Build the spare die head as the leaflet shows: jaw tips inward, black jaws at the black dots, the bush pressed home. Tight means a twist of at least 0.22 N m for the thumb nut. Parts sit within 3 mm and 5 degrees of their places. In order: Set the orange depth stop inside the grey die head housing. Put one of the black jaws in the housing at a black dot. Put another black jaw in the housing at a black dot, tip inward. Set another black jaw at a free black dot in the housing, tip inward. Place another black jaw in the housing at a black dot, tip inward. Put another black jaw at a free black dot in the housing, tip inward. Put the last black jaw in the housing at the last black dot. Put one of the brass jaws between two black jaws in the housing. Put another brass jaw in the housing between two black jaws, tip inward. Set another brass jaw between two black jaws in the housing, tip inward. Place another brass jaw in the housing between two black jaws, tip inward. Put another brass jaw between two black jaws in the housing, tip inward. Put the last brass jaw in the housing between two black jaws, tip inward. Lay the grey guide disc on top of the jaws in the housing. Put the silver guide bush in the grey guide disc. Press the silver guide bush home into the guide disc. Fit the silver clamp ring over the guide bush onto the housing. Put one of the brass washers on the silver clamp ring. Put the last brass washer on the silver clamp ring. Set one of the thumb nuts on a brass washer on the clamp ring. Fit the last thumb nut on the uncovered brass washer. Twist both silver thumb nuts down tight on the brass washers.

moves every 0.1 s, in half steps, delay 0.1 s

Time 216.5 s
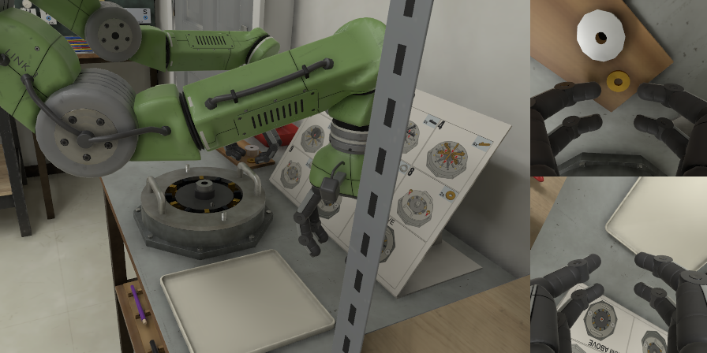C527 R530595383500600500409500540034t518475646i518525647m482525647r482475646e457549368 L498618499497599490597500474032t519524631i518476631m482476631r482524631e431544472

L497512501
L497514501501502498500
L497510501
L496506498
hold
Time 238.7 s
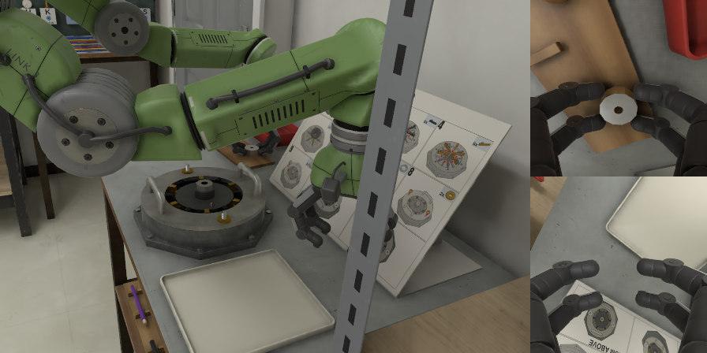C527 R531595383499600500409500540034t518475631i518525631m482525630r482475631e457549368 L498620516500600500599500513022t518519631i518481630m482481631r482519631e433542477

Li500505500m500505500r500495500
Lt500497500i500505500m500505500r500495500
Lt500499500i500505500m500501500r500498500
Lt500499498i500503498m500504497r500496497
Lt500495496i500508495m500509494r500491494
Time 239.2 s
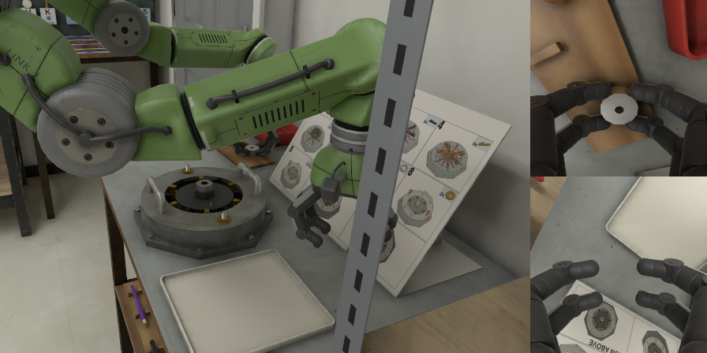C527 R531595383500600500409500540034t518475631i518525631m482525630r482475631e457549368 L498620516500600500599500513015t518517631i518486631m482485631r482515631e433542477

Lt500492495i500511492m500513492r500487492
L498492499t500493496i500511493
L498482499m500513493r500487493
L498464499
L498442499
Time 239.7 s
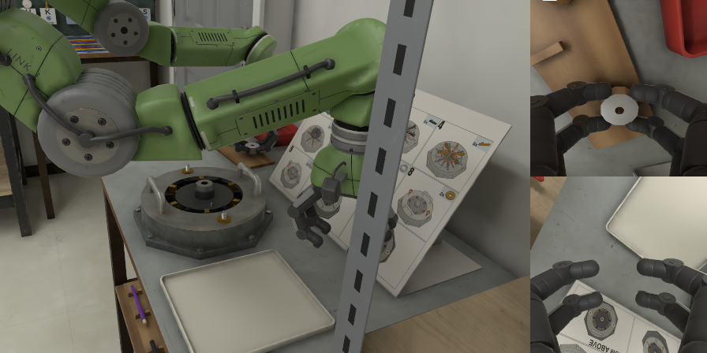C527 R531595383499600500409500540034t518475631i518525631m482525630r482475631e457549368 L498617516500600500599500513015t518517630i518486630m482485631r482515631e432542477

L496426485500494500500
L495418461500486500500
L494432434497480501500
L494458410497474501500
L493480396499468502500
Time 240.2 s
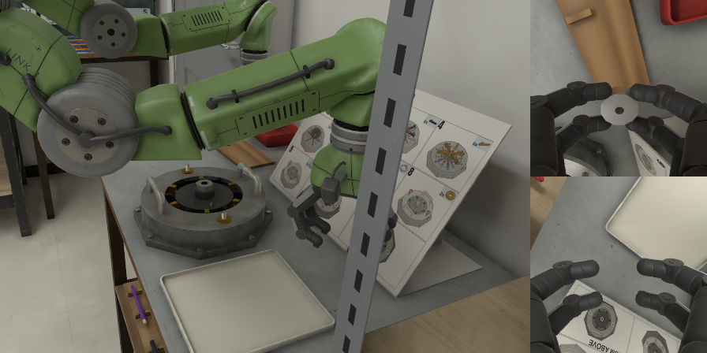C527 R531595383499600500409500540034t518475631i518525631m482525630r482475631e457549368 L498599500501600500595499530015t518517630i518486630m482485631r482515631e427543470

L494490390499464502500
L494494390499462502500
L491494393499460502500
L491492393498460499500
L493492392498458499500
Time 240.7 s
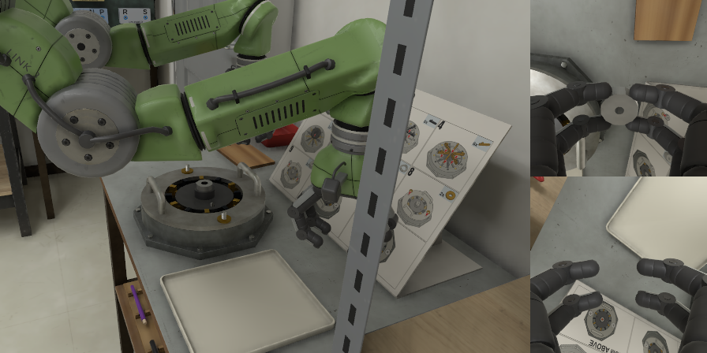C527 R531595383499600500409500540034t518475631i518525631m482525630r482475631e457549368 L496597473501600501580499559015t518517630i518486630m482485631r482515631e421548458

L492494394497458501500
L492494394499460502500
L493492392500460500500
L493492392498462499500
L492492394498466499500
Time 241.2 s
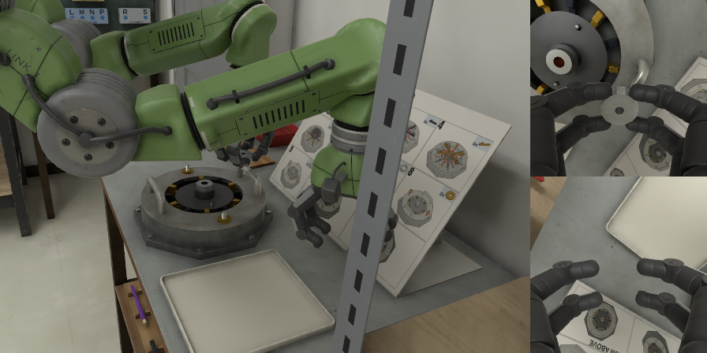C527 R531595383499600500409500540034t518475631i518525631m482525630r482475631e457549368 L495595444500600501552499585015t518517630i518486630m482485631r482515631e419549449

L492492396498468499500
L492496400498472499500
L494502410497478501500
L494512434497486501500
L496522465
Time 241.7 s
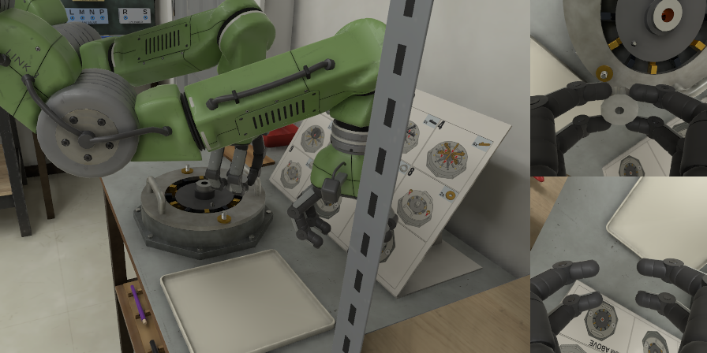C527 R531595383499600500409500540034t518475631i518525631m482525630r482475631e457549368 L494596419500600501532499595015t518517630i518486630m482485631r482515631e422549442

L497520488
hold
L497500501
hold
hold
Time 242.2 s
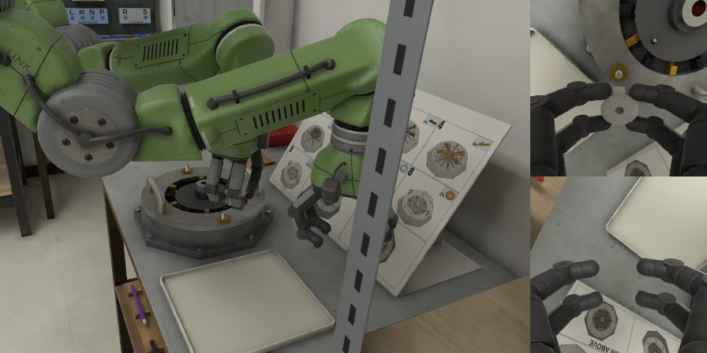C527 R531595383499600500409500540034t518475631i518525631m482525630r482475631e457549368 L494599417500600500531500595015t518517630i518486630m482485631r482515631e422550441

L489508504
L480516506
L475520507
L477518507
L485516504
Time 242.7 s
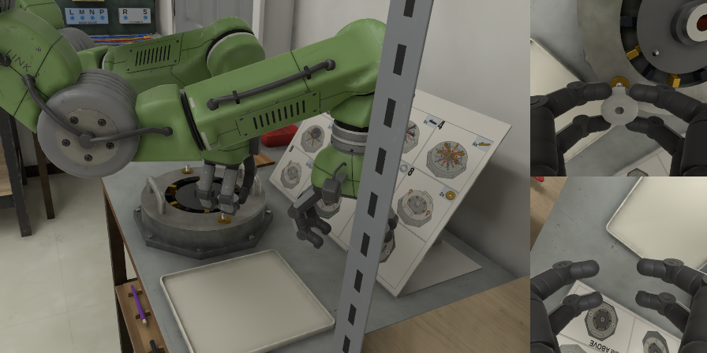C527 R531595383499600500409500540034t518475631i518525631m482525630r482475631e457549368 L489603418500600500531500595015t518517630i518486630m482485631r482515631e417552443

L493512501
L497508501
L499508502
L499510502
L497508501
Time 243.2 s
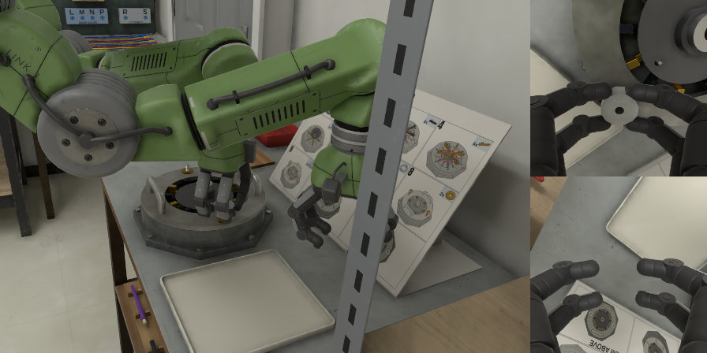C527 R531595383499600500409499540034t518475631i518525631m482525630r482475631e457549368 L489607418500600500531500595015t518517630i518486630m482485631r482515631e416553443

L496504500
hold
hold
L497498501499500502500t500497499i500506497m500506497r500493497
Lt500500501i500501500m500501500r500499500
Lt500501500i500499500m500499500r500501500
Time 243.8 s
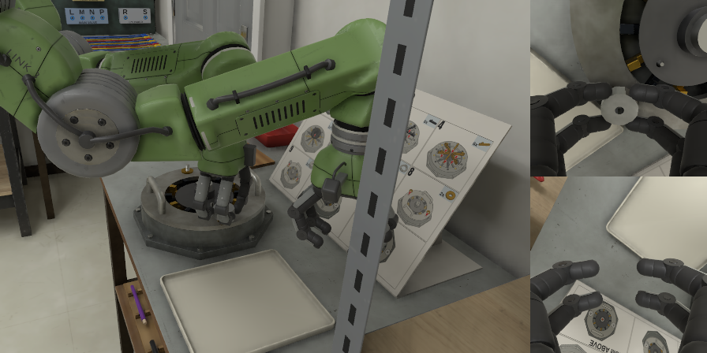C527 R531595383499600500409499540034t518475631i518525631m482525630r482475631e457549368 L489607418499600500531500595015t518517630i518486630m482485631r482515631e417553443

Lt500502500i500498500m500498500r500502500
Lt500503500i500497500m500497500r500503500
L497496501t500503500i500497500m500497500r500503500
L497484501t500505500i500493500m500493500r500507500
L497466501t500503500
L499442508501496498500r500504500
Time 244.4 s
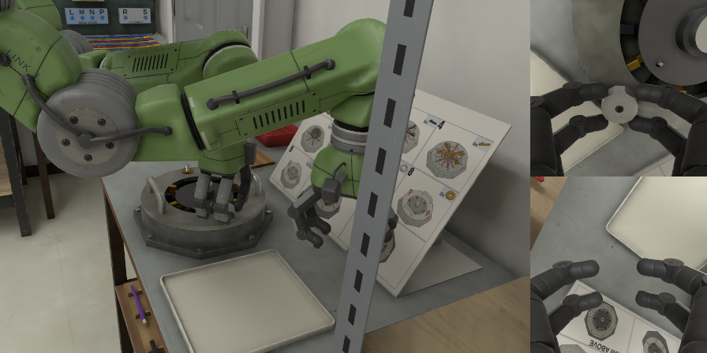C527 R531595383499600500409499540034t518475631i518525631m482525630r482475631e457549368 L489603418499600500531500595028t518523631i518479631m482478631r482522631e417552443

L498428523501488498500
L495444557500476500500
L493470589499464502500
L492496608499454502500
L492512612500446500500
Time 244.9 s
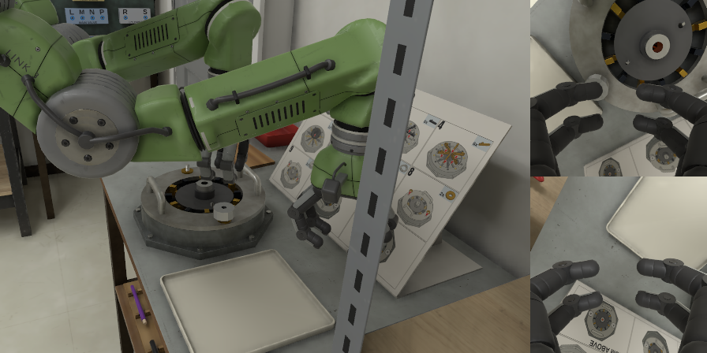C527 R531595383499600500409499540034t518475631i518525631m482525630r482475631e457549368 L488592432500600499510501599030t518523631i518477631m482477631r482523631e415551448

L492520612502440501500
L492520612502438501500
L493520610502434501500
L493520610502430501500
L493520610503428499500
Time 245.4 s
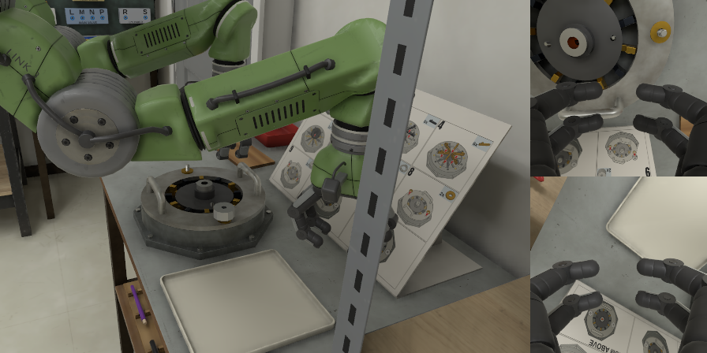C527 R531595383499600500409499540034t518475631i518525631m482525630r482475631e457549368 L487597463500600499453501589030t518523631i518477631m482477631r482523631e413554455

L493520610503428499500
L493520609502428501500
L493518610502428501500
L493518610503430499500
L493518609503432499500
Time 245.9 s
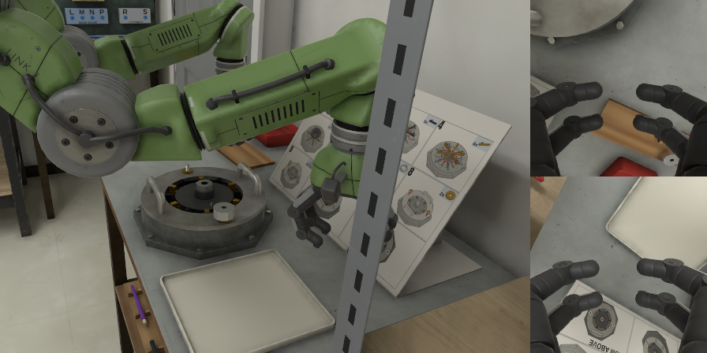C527 R531595383500600500409500540034t518475631i518525631m482525630r482475631e457549368 L485603493500600499408500539030t518523631i518477631m482477631r482523631e416554464

L492518608503436499500
L492518608502440501500
L493518609502444501500
L494518607503448499500
L494520598503458499500
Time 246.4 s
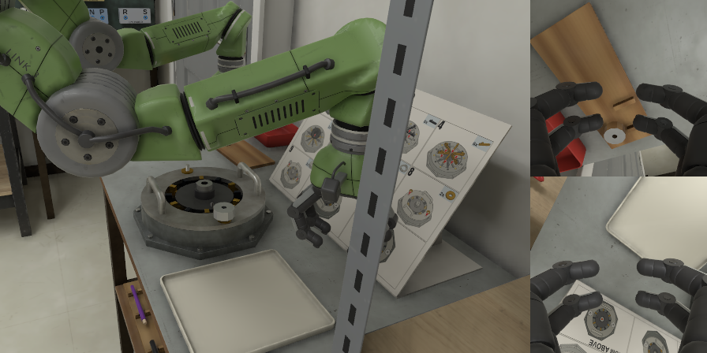C527 R531595383500600500409500540034t518475631i518525631m482525630r482475631e457549368 L483608523500600499402499482030t518523631i518477631m482477631r482523631e423549478

L496522583501470498500
L497524556501482498500
L497522527503490499500
L499514506
hold
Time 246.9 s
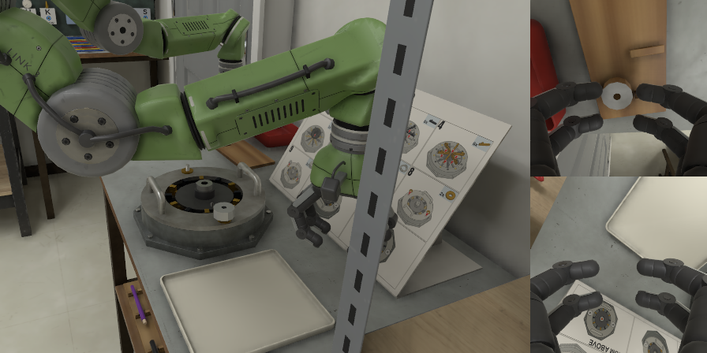C527 R531595384500600500409500540034t518475631i518525631m482525630r482475631e457549368 L482615540500600500408500461030t518523631i518477631m482477631r482523631e426544487

hold
L499498497
L498500499
L498510499
L501522498500502500500
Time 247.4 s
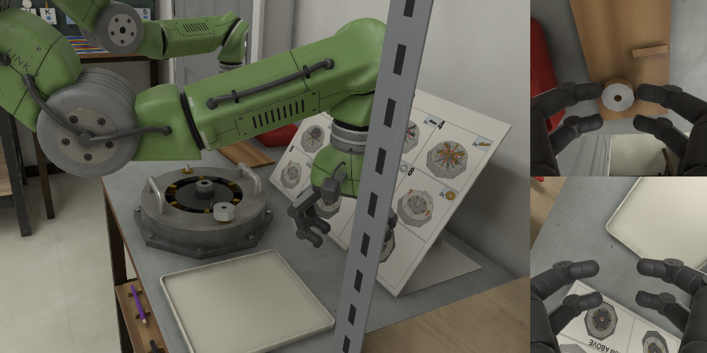C527 R531595383500600500409500540034t518475631i518525631m482525630r482475631e457549368 L482616540500600500408500462030t518523631i518477631m482477631r482523631e427544487

L499524497
L499518497
L499508497
hold
hold
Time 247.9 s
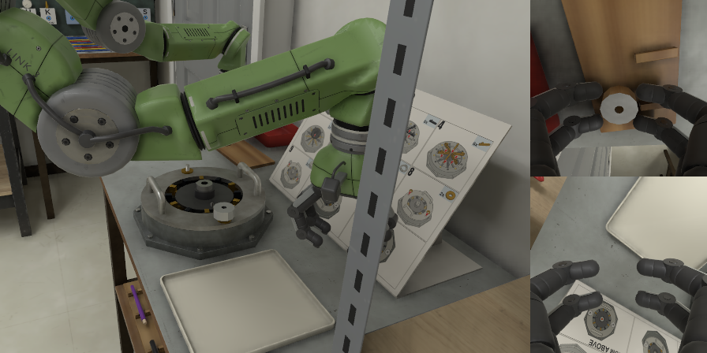C527 R531595383500600500409500540034t518475631i518525631m482525630r482475631e457549368 L483620540500600500407500462030t518523631i518477631m482477631r482523631e427544487

hold
Rt500502500i500498500m500498500r500502500 Lt500495500i500503500m500503500r500497500
Rt500503499i500497499m500497499r500504499 Lt500493500i500505500m500505500r500495500
Rt500502500i500499500m500499500r500501500 L498498499i500505500m500505500r500495500
Li500505500m500505500r500495500
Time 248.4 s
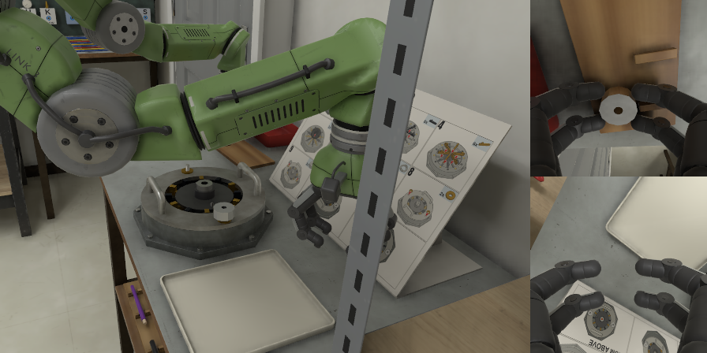C527 R531595383500600500409500540029t518477630i518523630m482523630r482477630e457549368 L483620540500600500407500462019t518517631i518482631m482481631r482519631e427544487

Li500505500m500505500r500495500
Lt500503500i500505500m500501500r500494500
Li500505500r500499500
Li500506500m500499499r500500499
Li500506499
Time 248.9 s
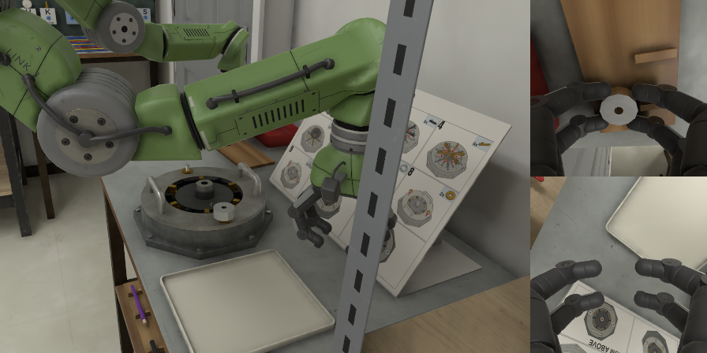C527 R531595383500600500409500540030t518477630i518523630m482523630r482477631e457549368 L483620540500600500407500462017t518519631i518486632m482483631r482517632e427544487

Li500506499
Li500507499
hold
Li500507499r500498499
Lt500496499i500505497m500503499r500495498
Lt500493497i500509493m500508496r500490495
Lt500490495i500514490m500512494r500486492
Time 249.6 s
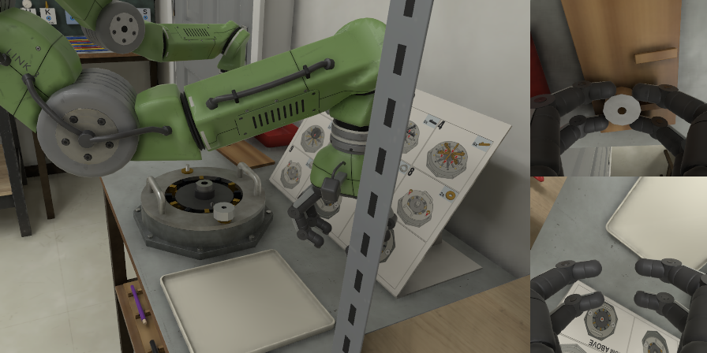C527 R531595383500600500409500540030t518477630i518523630m482523630r482477631e457549368 L483620539500600500407500462014t518519631i518489632m482485629r482518631e427544487

R497498501500498500500 L498496499r500486492
R489500506500488500500 L499488497t500491496i500515491m500510495r500485492
R478502514500474500500 L497478492
R470502524500454500500 L491468472
R460502531500434500500 L486464448500502500500m500511495
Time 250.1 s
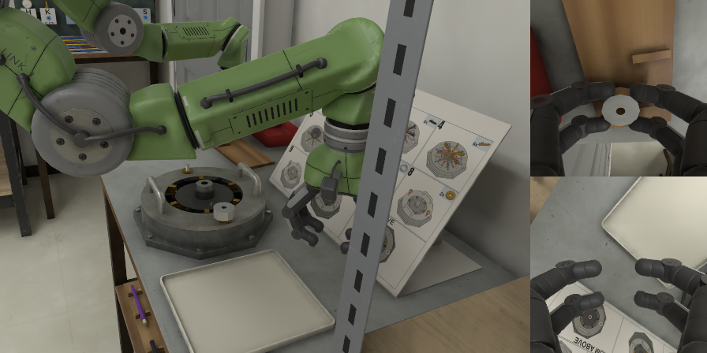C527 R526596388499600499401500515030t518477630i518523630m482523630r482477631e454549369 L482616535500600500407500462013t518517631i518489632m482485629r482518631e425546484

R458504532500420500500 L479466423500504500500
R458504532502412501500 L476468406500506500500
R460504531502408501500 L476472397500508500500
R463504529502408501500 L477474398497510501500
R466504528500406500500 L476474397497510501500
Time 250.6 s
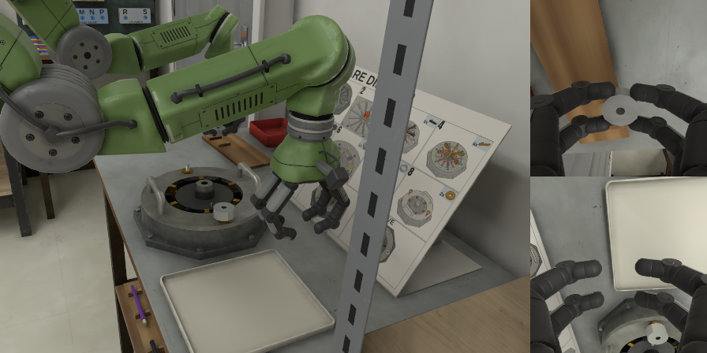C527 R515597396500600499423499436030t518477630i518523630m482523630r482477631e446548368 L476607510501600501405501469013t518517630i518489632m482485629r482518631e413555468

R466504528500406500500 L476474397499510502500
R466502528502408501500 L476474397499510502500
R466502527502408501500 L476474397497510501500
R466504527502408501500 L476474397497508501500
R464504528502408501500 L477474400499508502500
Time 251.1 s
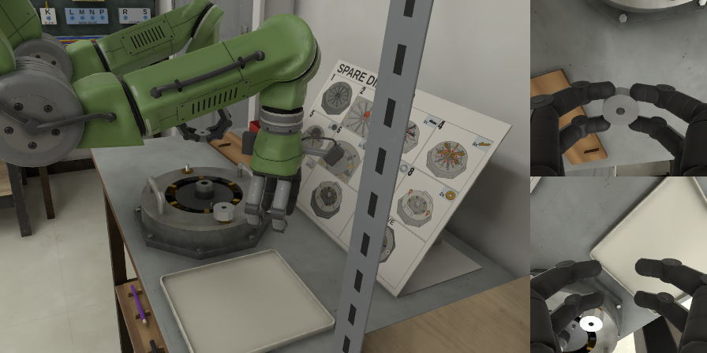C527 R506598404500600499500499400030t518477630i518523630m482523630r482477631e440546367 L470600483500600501403501477013t518517630i518489632m482485629r482518631e401558456

R464504528500408500500 L477478409500506500500
R463504529500408500500 L480484421498504499500
R461502533502408501500 L486496443
R459504534502408501500 L491506465497502501500
R456506535502416501500 L496506485
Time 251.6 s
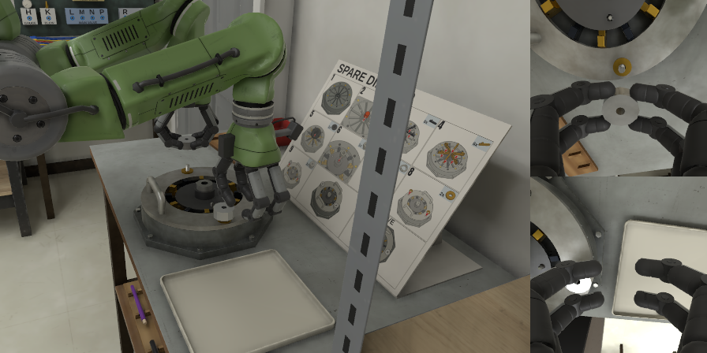C527 R497599412500600499571499430030t518477630i518523630m482523630r482477631e436544365 L466598467501600501402501480013t518517630i518489632m482485629r482518631e393558453

R459506534502428501500 L498502495
R466508528500452500500
R474508519500476500500
R485506509502490501500
R493502501502498501500
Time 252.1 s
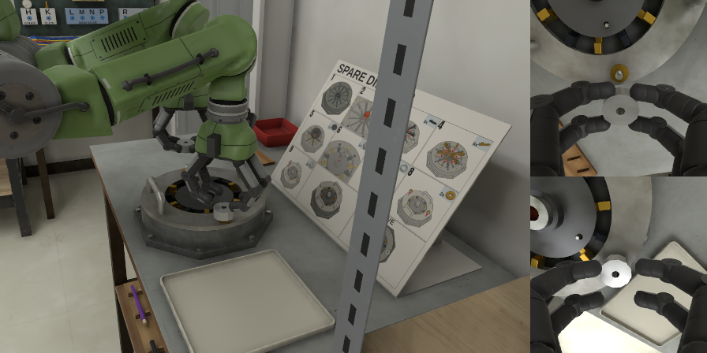C527 R489602419500600500593500463030t518477630i518523630m482523630r482477631e435544364 L466599467500600500402500480013t518517630i518489632m482485629r482518631e393558453

hold
hold
R498512499500494500500 L501508492
R498524499500486500500 L504516482501500498500
R498524499500484500500 L505520478500500496500
R498518499503488499500 L504520480
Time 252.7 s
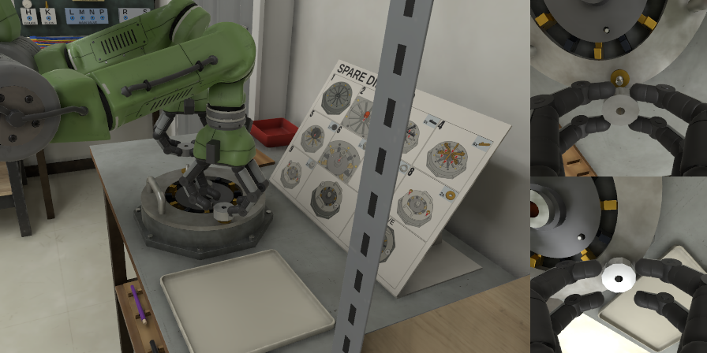C527 R489605418500600500595500469030t518477630i518523630m482523630r482477631e435545364 L467601464501600500402501480013t518517630i518489632m482485629r482518631e393559452

R498510499501494498500 L501516487
R498502499500498500500 L498510495
L496508498
L498508499
L500510500
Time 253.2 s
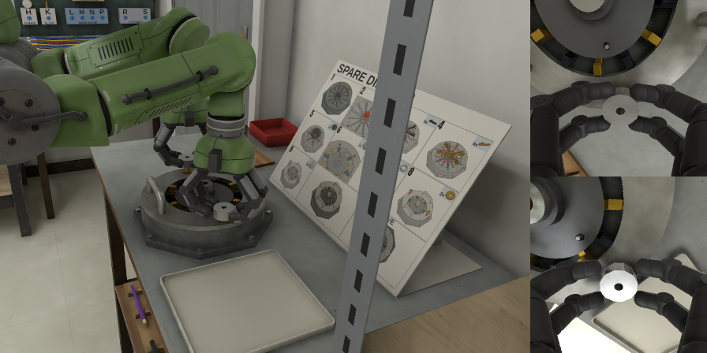C527 R489607418500600500596500473030t518477630i518523630m482523630r482477631e435545364 L468605462502600500402502480013t518517630i518489632m482485629r482518631e392559452

L498508499
L498504499
hold
hold
R500498500501502498500t500504500i500495500m500495500r500505500 L498500499502546501500
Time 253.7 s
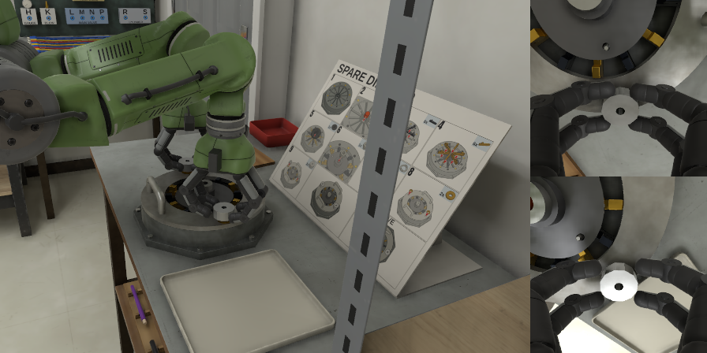C527 R489607418500600500596500473030t518477630i518523630m482523630r482477631e435545364 L468607462502600500402502480012t518517631i518489632m482485630r482518631e391560452

R500498500501504498500 L498498499503592503500
R498500499500506500500i500495500r500505500 L496498498503610503500
R498500499500512500500t500502500i500495500m500495500r500505500 L496500498502610501500
R498500499500528500500t500502500i500495500r500505500 L496500498500610500500
R498498499500548500500t500503500i500495500m500495500r500505500 L496498498500610500500
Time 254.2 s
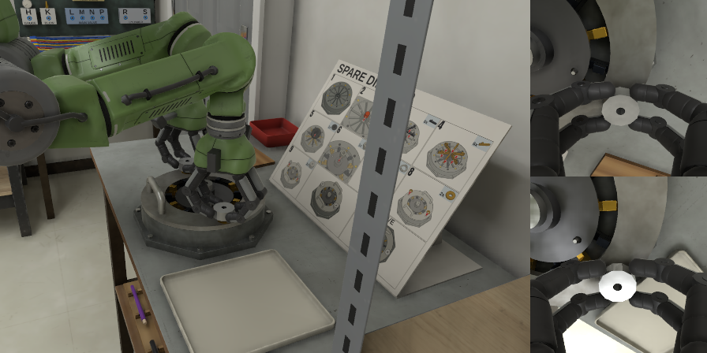C527 R489607418500600500592500461017t518482631i518516631m482516630r482484631e435546364 L467607462501600500427501569012t518517631i518489632m482485630r482518631e392558452

R498498499500576500500t500504500i500495500m500495500r500499500 L496500500500612500500
R498498499500602500500t500504500i500501500m500495500 L496500500500612500500
R497500501500614500500t500501499i500497498m500498499r500504498 L496500500500610500500
R497500501498616499500t500504497i500492496m500493496r500509496 L497500501501610498500
R497500501498616499500t500507495i500488493m500489493r500513494 L497500501501612498500
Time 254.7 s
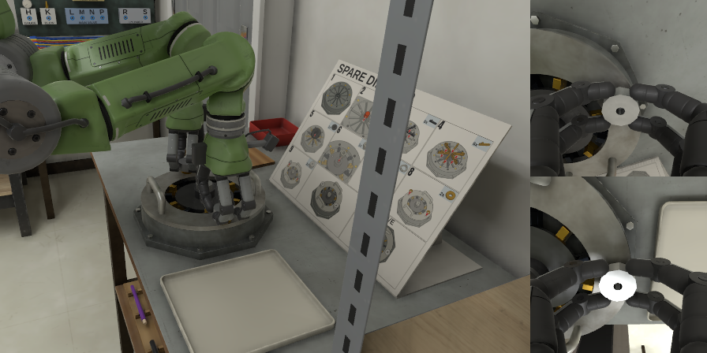C527 R489607418500600500526500403014t518484631i518514631m482514631r482485630e435548364 L467607462500600499523501597012t518517631i518489632m482485630r482518631e391557452

R500500500500616500500i500487492m500487492r500513493 L497500501500612500500
R500500500500616500500 L497500501500612500500
R500500500500616500500 L497500501501610498500i500516490m500512493r500485492
R500500500500618500500i500487493 L499500502501610498500
R500500500500618500500 L499500502500612500500
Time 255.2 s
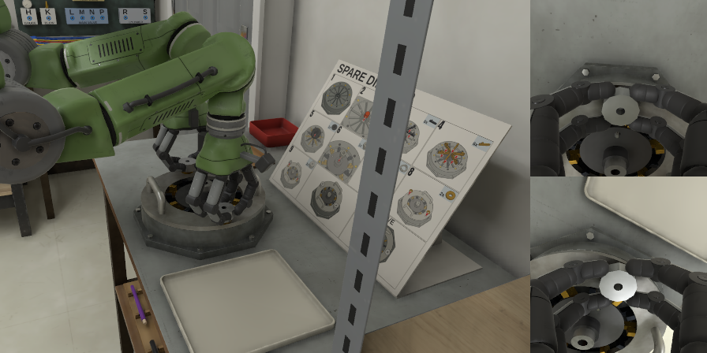C527 R489607418499600500426499433014t518484631i518514631m482514631r482485630e435552364 L467607462500600499596500529012t518517631i518489632m482485630r482518631e391555452

R500500500498616499500 L499500502500612500500
R500500500498614499500 L499500502500610500500
R500500500500614500500 L499500502500610500500
R500500500500616500500 L500500500500610500500
R501500498500618500500 L500500500498610499500
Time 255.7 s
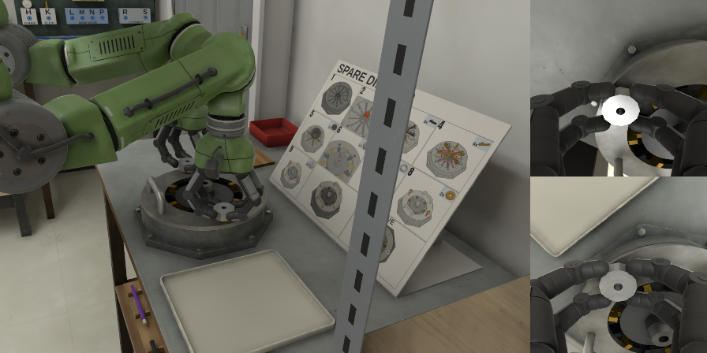C527 R489607419499600500411499545014t518484631i518514631m482514631r482485630e435554364 L467607463499600500566501425012t518517631i518489632m482485630r482518631e392553452

R501500498500618500500 L500500500498612499500
R499500497500616500500 L500500500500610500500
R499500497500616500500 L501500498500610500500
R499500497500614500500 L501500498500610500500
R499500497500616500500 L501500498500604500500
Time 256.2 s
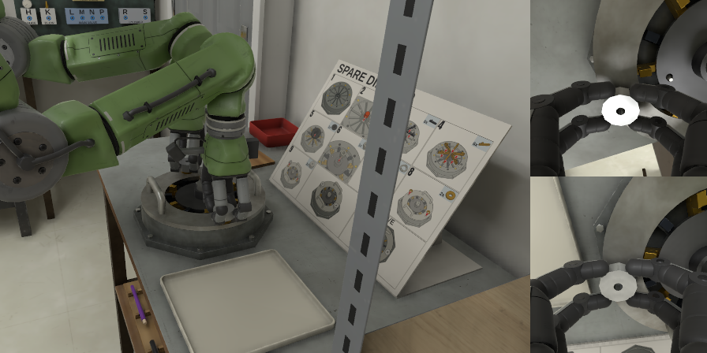C527 R489607419500600501498499600014t518484631i518514631m482514631r482485630e435557364 L467607463500600501469500405012t518517631i518489632m482485629r482518631e391550452

R498500499500616500500 L499500497500566500500
R498500499500616500500
R498500499500616500500
R498500499500616500500 L498500499500500500500
R498500499500616500500
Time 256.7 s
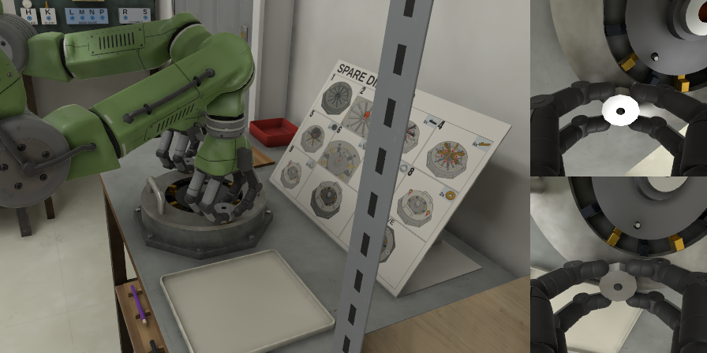C527 R489607419501600500582500557014t518484631i518514631m482514631r482485630e435558365 L468607463500600500452500413012t518517631i518489632m482485629r482518631e391549452

R498500499500608500500
R498500499502566501500
R498500499502524501500
R498500499500504500500
hold
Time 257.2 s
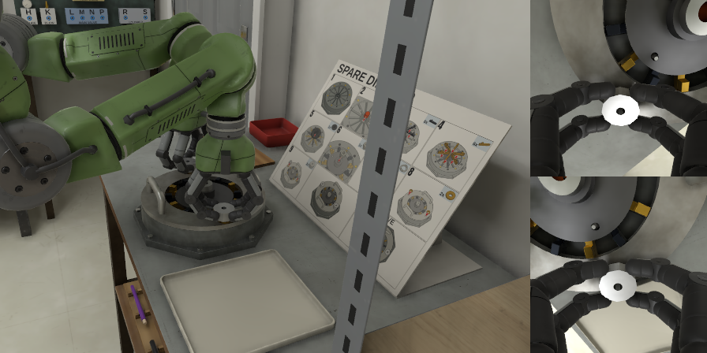C527 R489607419500600500600500508014t518484631i518514631m482514631r482485630e436559365 L468607463500600500452500412012t518517631i518489632m482485629r482518631e391549452

Rt500505497i500490495m500490494r500510496 Lt500493497i500512493m500509495r500488494
R498500499500498500500t500502499i500496499m500496498r500504499 L498500499500498500500t500498499i500504498m500503498r500496498
R498500499500496500500t500499500i500501500m500501500r500499500 L496500498500496500500t500501500i500499500m500499500r500501500
R498500499500494500500t500498500 L496500498500494500500t500502500
R498500499500488500500t500497500i500502500m500503500r500498500 L496498498500488500500t500503500i500498500m500498500r500503500
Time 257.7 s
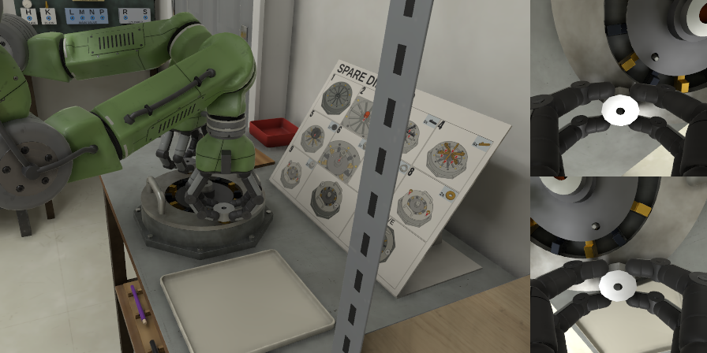C527 R489607419500600500599500512016t518483631i518515631m482515631r482484630e436559365 L467607463500600500455500411015t518519631i518488632m482484630r482518631e391549452

R498496499501472498500t500497500i500503500m500503500r500497500 L496496498500472500500t500503500i500497500m500497500r500503500
R498494499501452498500t500495500i500507500m500507500r500494500 L496496498500452500500t500505500i500493499m500494500r500506500
R498496499500422500500i500507500r500494500 L496496498500424500500t500503500i500487499m500494501
R496498498500396500500m500505500 L498496499500402500500i500487498m500496501r500502499
R498498499500384500500 L500498500500392500500i500494499
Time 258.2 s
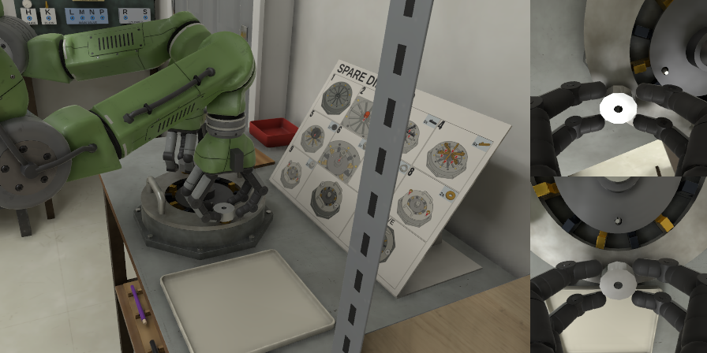C527 R489607418500600501570499572029t518477631i518523631m482522631r482477631e435558364 L467606462500600500518500402033t518523631i518475631m482477630r482524631e391551452

R498500499500380500500 L498500499500388500500i500500499
R498500499500380500500 L500498500501388498500i500503500
R500498500500380500500 L500498500500388500500
R498498499500380500500 L499498497500388500500
R498500499501382498500 L498498499500390500500
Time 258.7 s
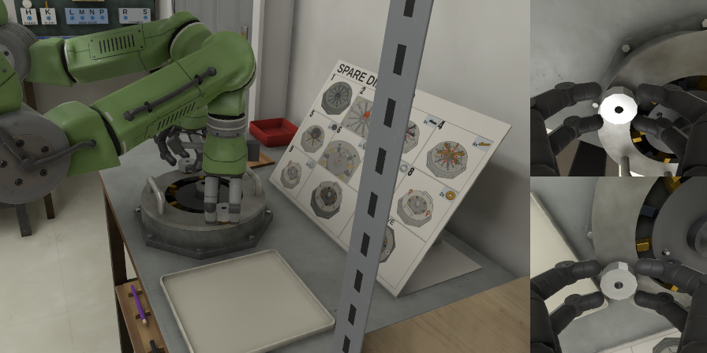C527 R489607419500600500476499597030t518477631i518523631m482523631r482477631e435556365 L467606462500600500591500458030t518523631i518477630m482477630r482523631e392553452

R498500499501382498500 L496500498500390500500
R498498499500382500500 L498500499500390500500
R498498499500380500500 L498500499502388501500
R498500499500380500500 L498498499500388500500
R498500499500380500500 L498498499500388500500
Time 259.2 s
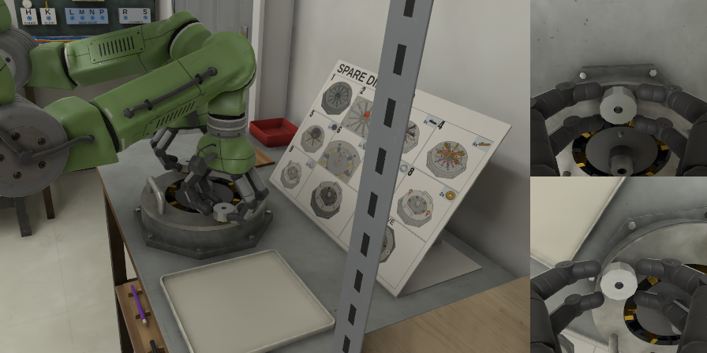C527 R489607419499600500402499521030t518477631i518523631m482523631r482477631e435554364 L467607462500600500582500557030t518523631i518477630m482477630r482523631e391555452

R498498499500380500500 L498500499500390500500
R498498499501380498500 L498498499500390500500
R498498499501382498500 L498500499500388500500
R496500498500382500500 L499498497500388500500
R498500499500380500500e498484499 L499500497500388500500
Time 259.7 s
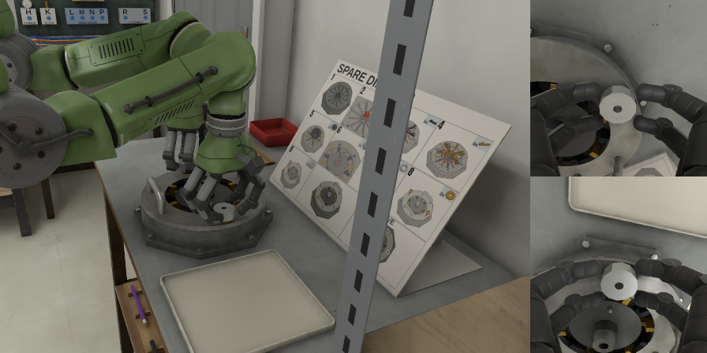C527 R489607419499600500439499421030t518477631i518523631m482523631r482477631e435552364 L467607462500600500492500600030t518523631i518477630m482477630r482523631e392557452

R498500499500380500500 L500498500500388500500
R498498499500380500500 L498498499500388500500
R498498499500382500500 L498500499500390500500
R498498499500382500500 L498500499500390500500
R498502499502380501500 L498498499500388500500
